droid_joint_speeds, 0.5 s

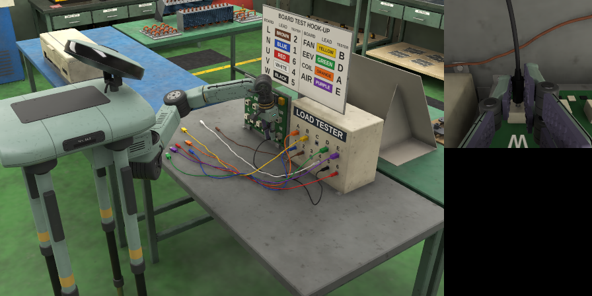R joints -47 102 79 85 -94 -94 -39, 828 28 940, 19 -1 -98, 2 100 -1, 12. Torso joints 600. Base. Camera -328 -1395 1900, 47 74 -49, 84 -54 -2

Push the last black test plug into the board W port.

[0.03, 0.00, 0.01, -0.04, 0.03, 0.01, 0.01, 1.00, 0.000, 0.000, 0.000, 0.000]
